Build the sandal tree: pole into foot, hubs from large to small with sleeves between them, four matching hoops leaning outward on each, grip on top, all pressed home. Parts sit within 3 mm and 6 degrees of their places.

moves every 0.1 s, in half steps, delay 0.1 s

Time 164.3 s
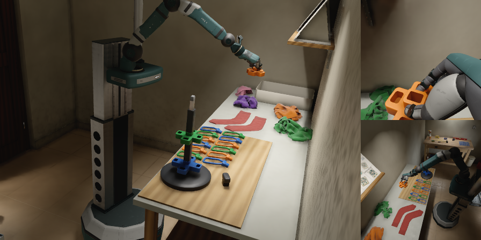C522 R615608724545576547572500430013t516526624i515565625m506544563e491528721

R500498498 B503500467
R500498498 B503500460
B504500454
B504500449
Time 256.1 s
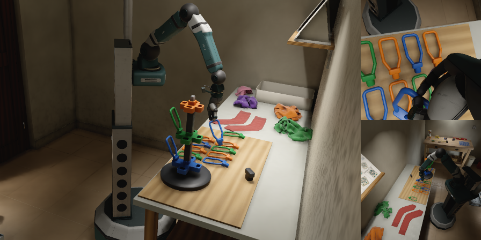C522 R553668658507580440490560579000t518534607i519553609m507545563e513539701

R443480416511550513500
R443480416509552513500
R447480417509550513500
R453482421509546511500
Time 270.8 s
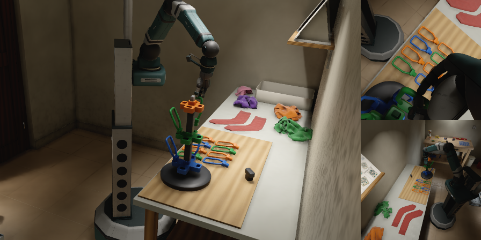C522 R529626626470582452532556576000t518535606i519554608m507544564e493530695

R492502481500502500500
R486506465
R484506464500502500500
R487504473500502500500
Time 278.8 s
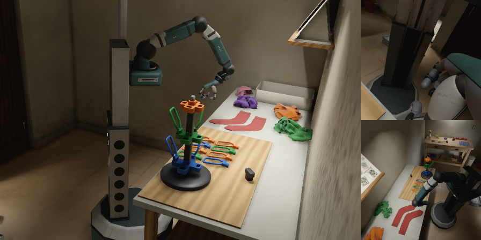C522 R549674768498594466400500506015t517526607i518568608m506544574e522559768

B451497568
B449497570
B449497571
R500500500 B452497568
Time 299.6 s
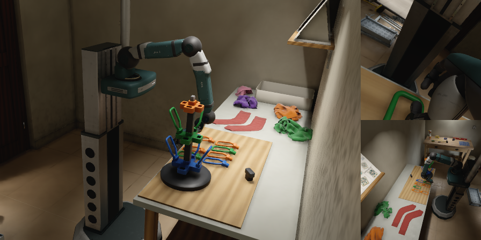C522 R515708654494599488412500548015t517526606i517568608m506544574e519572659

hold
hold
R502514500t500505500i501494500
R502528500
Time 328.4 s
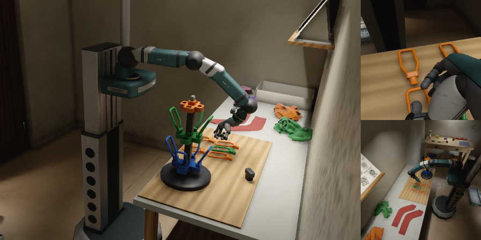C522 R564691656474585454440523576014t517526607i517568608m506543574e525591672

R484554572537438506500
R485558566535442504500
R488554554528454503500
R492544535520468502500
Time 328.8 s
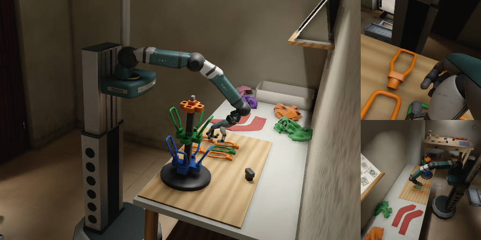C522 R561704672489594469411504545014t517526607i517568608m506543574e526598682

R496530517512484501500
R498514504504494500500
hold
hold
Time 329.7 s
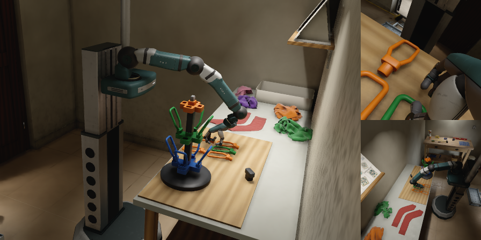C522 R561709676491596475406500535014t517526607i517568608m506543574e526601683

hold
R498514498t500505500i500495500
R498526498500500502500
R500526498i501494500
R500520498i501494500
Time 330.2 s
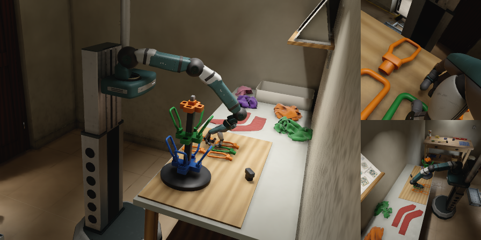C522 R560712675490596475406499535008t517530607i518564608m506543574e526606683

R500514500t500501500i501494500
R500508500t500498500i501494500
R500504500t500496500i501494500
Ri500494499
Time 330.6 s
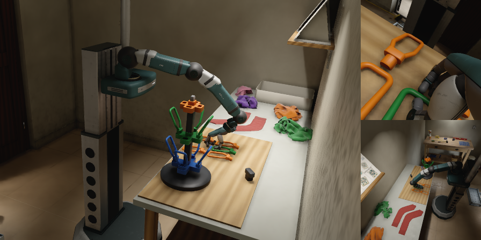C522 R560715675490596475406499535004t517531607i519557609m506543574e525608683

Rt500500499i500499499
Rt500504499i500498498m500500498
Rt500505499m500500497
Ri500498499m500500497
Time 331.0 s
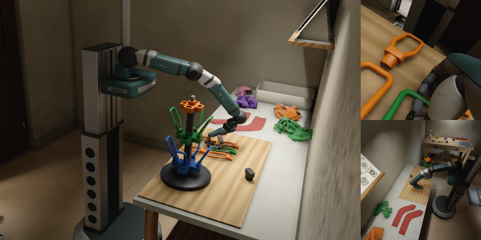C522 R560715675490596475406499535002t517531606i519554607m506543573e525609683

Rt501503499i501497499m500500497
Rm500500497
Rt500502499i500496499m500500497
R500498500500500498500i500496498m500500497
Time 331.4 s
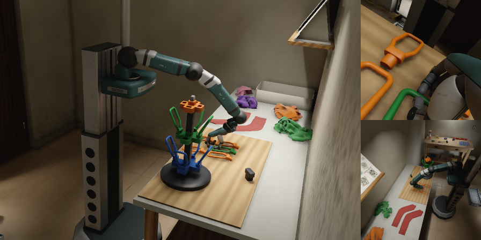C522 R560715675490596475406499535000t518534606i519554608m506543569e525608683

R500486500500498486500m500500497
R500470500501498474500t500502499m500500497
R502450498499500458500
R503438494500500446500m500501498
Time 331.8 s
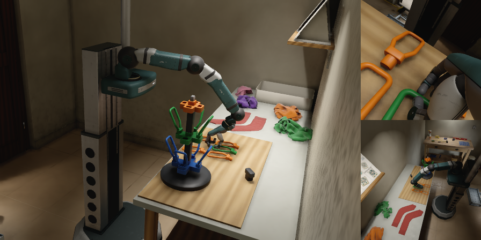C522 R561711675504597476407513534000t518534607i519553608m506543566e526588683

R511434491497504438500
R519438488497508434500
R529442485497510434500
R534448484498510440500
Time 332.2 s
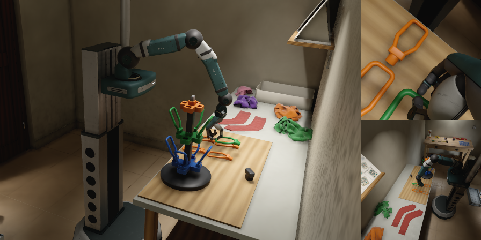C522 R567697673548583473425555537000t518534607i519553608m506544564e518559682

R535458486499508456500
R531470487499506476500
R521486492
R508496497500500498500
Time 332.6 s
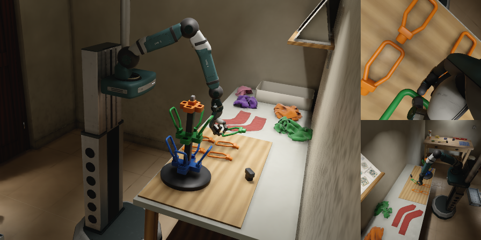C522 R574688670567567469445573540000t518534607i519553608m506544564e515553681

hold
hold
hold
hold
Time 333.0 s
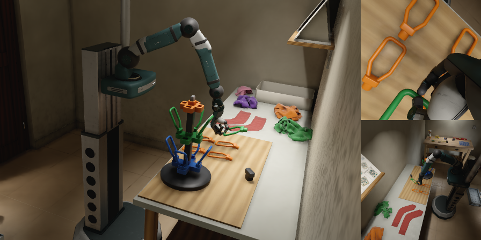C522 R575688670567567469445574540000t518534607i519553608m506544564e515553681

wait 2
R500486500
R500472500
R502462496
R504458485
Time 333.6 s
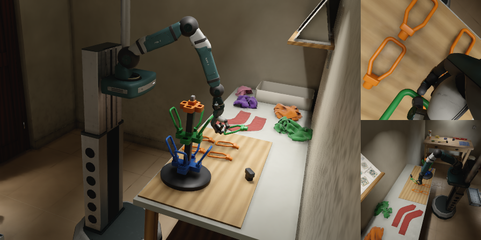C522 R575684670567567469445574540000t518534607i519553608m506544564e512550681

R516466458498502502500
R526474429498504502500
R530482410498504504500
R530486404499504506500
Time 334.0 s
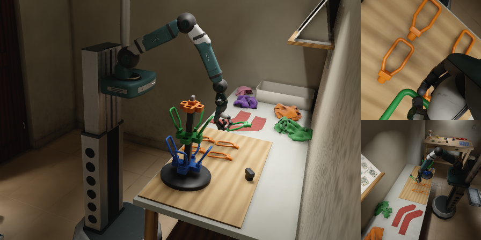C522 R579677659566568467445573540000t518534607i519553608m506544564e511549674

R528488402499504508500
R528486402499504508500
R525486401501504510500t499502497i501496498
R521486401501504512500
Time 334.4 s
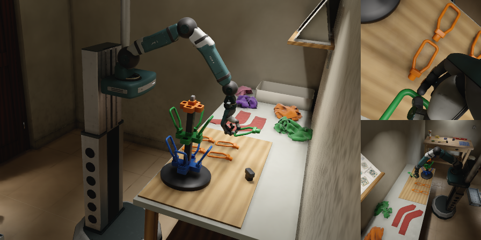C522 R585674638560572465441570541000t518534607i519553608m506544564e512555663

R520486403503504514500
R518488408503502514500
R514500428503502510500
R509512455503502506500
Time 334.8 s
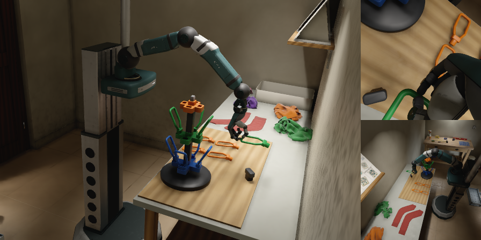C522 R589672617552578466435562544000t518534606i519554608m506544564e514565654

R506526479t499501499i500497498
R499536494m500500501
R487538505
R473534513500500500500i501496498
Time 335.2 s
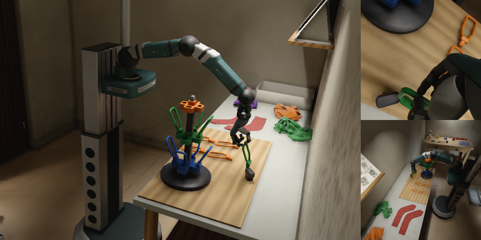C522 R589678613550580466434560545000t517534606i519554608m506544565e516571652

R462520520500500504500
R454508523503500508500
R450506524505500511500
R450508524508500515500
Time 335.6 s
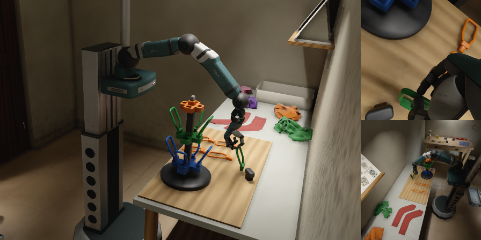C522 R580682618547582467432557546000t517534606i519554608m506544565e514566653

R454514523508500519500
R456518521508500519500
R458524521508500519500
R460532520508500521500
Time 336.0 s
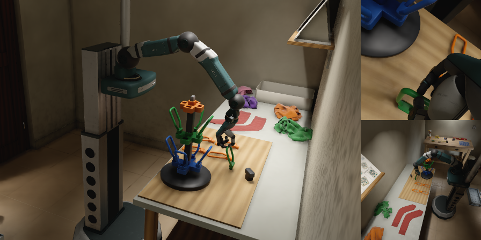C522 R570685623536589472425545549000t517534605i519553608m506544565e514567653

R464540518510498521500t500502500
R467546516510498521500t500501500
R473548513508500521500
R475548513508500521500
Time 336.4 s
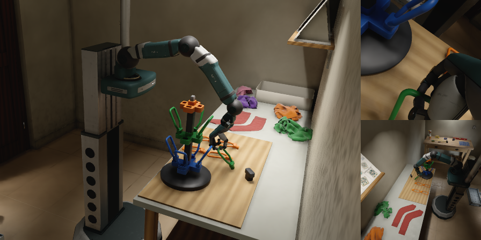C522 R561694627521595479419529551000t517535605i519554609m506544565e517575652

R479550510508500519500
R483552508508500519500
R487554505508500521500
R492554505508500519500t500500501i501495496
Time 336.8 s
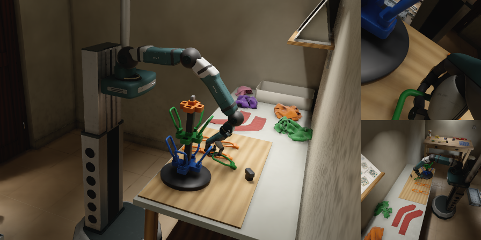C522 R556705629507599485416513552000t517535605i519555609m506544565e519591651

R496550502508500517500t500499501i501496497
R500542502505500513500m500500502
R500524502503500508500t501502500i500498500
R500508500t501501500
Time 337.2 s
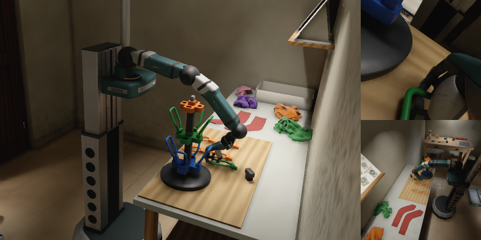C522 R555715630494599490415500553000t517534606i520551606m506544566e518610651

R500500500t501502499
Rt500502499i500498500
hold
Rt500502500
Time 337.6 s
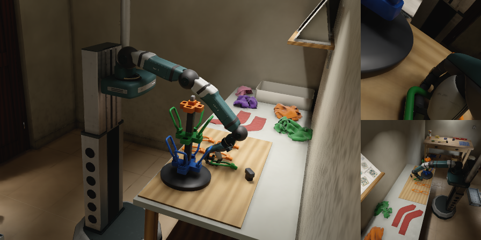C522 R555715630494599490415500553000t518536605i520550607m506544567e518610651

Rt500500501i500501500m500499501
Rt499492502i498513501m500499503
Rt498484502i497522501m500499504
Rt498482501i497524500m500499504
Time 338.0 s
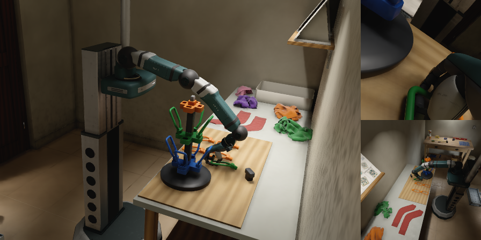C522 R555715630494599490415500553003t517532607i519557608m506543569e518610651

Rt498487500i498517499m500499504
Rt500493499m500501504
Rt499497500m500501502
Rt501499500m500501501
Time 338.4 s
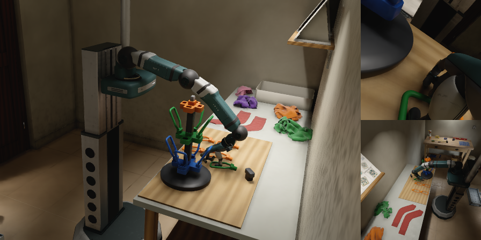C522 R555715630494599490415500553029t516516607i516578607m506543574e519610651

Rt500499500
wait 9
R500496500
R500492500
R500486500
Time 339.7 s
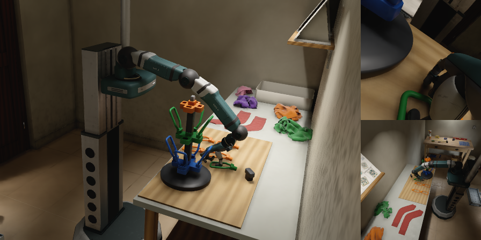C522 R555714630494599490415500553031t516515607i516578607m506544574e519609651

R500480500
R500476500
R500474500
R500478500
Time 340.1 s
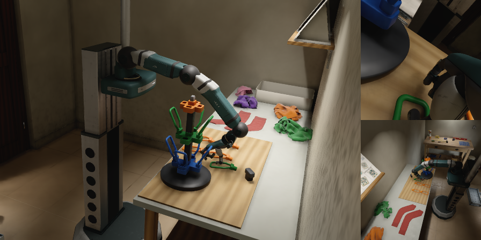C522 R555709630494599490415500553031t516515607i516578607m506544574e519603651

hold
hold
hold
hold
R498478500t501511499i501489500
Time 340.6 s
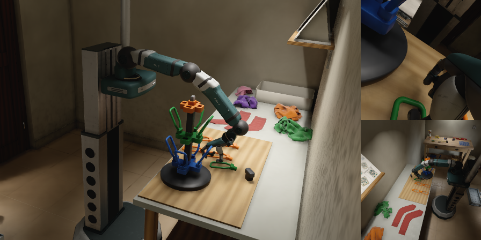C522 R555708630494599490415500553031t516515607i516578607m506544574e519602651

R498452500500500498500t500502500i500498500m500500499
R500424498t500502499i500497500m499500500
R502404498500500502500t501502499i501495500m500500501
R502396500i501495500m500500501
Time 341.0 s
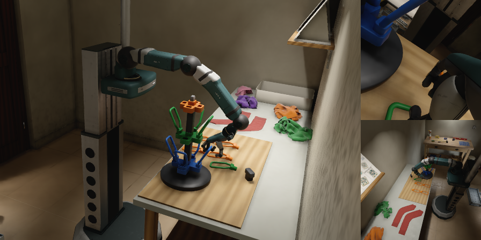C522 R555696630495599490415501552024t516519607i516573607m506544574e519586651

R502398500t501503500i501495500
R500418500t501504500
R498444500i500499500
R500472500t500499500
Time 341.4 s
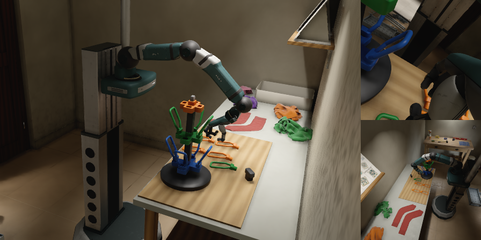C522 R555676630495599490415501553016t517524606i518568607m506544575e516573652

R500492500t499500499i500497499m500500498
Rt500501500i499500500m500500499
Ri500499500
Rt500503500i500498500m500500497
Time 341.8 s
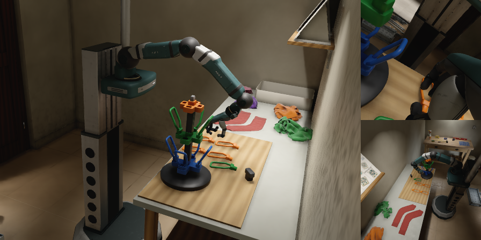C522 R555674630494599490415500553015t517525606i517567607m506544573e516572652

Rt500501500i500501500m500500501 B500500508
B500500521
R500500502 B501500537
B501500550
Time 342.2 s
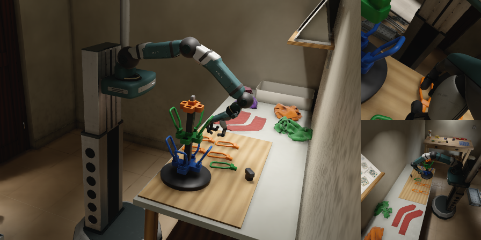C522 R557674635494599490413500549014t517527606i517567607m506543574e518572658

R502500504 B501500560
B501500567
B501500571
B500500571
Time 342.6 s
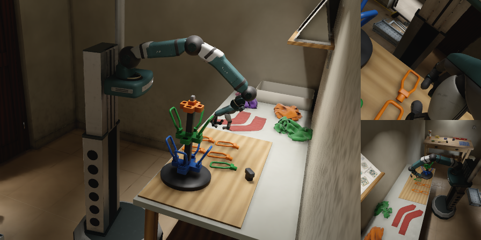C522 R566674661496599489405500532014t517527606i517568607m506543574e524572677

B500500568
B501500562
B501500553
B500500541
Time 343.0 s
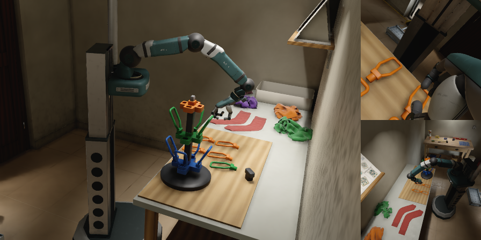C522 R569674690499599488401500512014t517527606i517568607m506543574e525572695

B500500527
R498498496 B500500513
R499500494
hold
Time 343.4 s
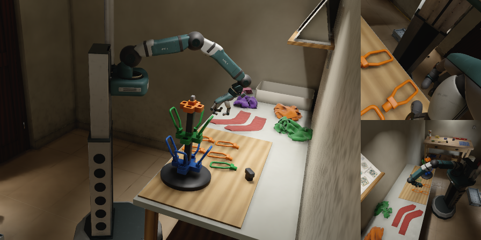C522 R569674699500599488400500505014t517527606i517568607m506543574e524572700

hold
hold
hold
R500502496490514499500
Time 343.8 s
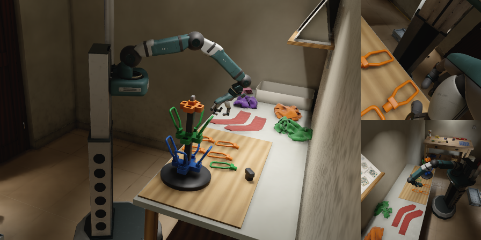C522 R569674699499599489400500505014t517527606i517568607m506543574e524572700

R499504490479528496500
R496508484471542495500
R496510480463552494500
R498512480461556494500
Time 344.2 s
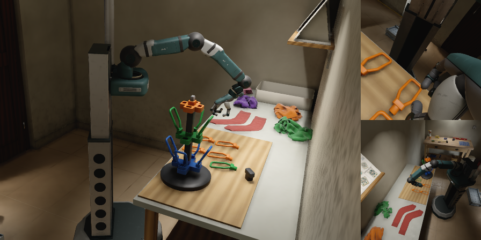C522 R568675696497596472404506529014t517527606i517568607m506543574e525574699

R502512480461558494500
R502512478461558494500
R500512478463558494500
R500512478463558496500
